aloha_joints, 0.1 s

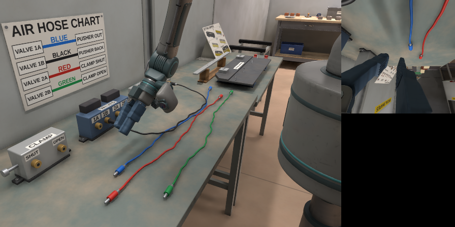R joints -27 64 99 -88 -42 35, 484 413 954, -9 70 -70, -99 1 14, 24. Torso joints 412. Base. Camera -148 726 1346, 71 -56 -44, -62 -79 0
[-0.464, 1.124, 1.725, -1.540, -0.735, 0.616, 0.27, 0.412, 0.000, 0.000, 0.000]

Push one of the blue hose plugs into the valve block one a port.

[-0.481, 1.184, 1.623, -1.749, -0.801, 0.693, 0.27, 0.412, 0.000, 0.000, 0.000]
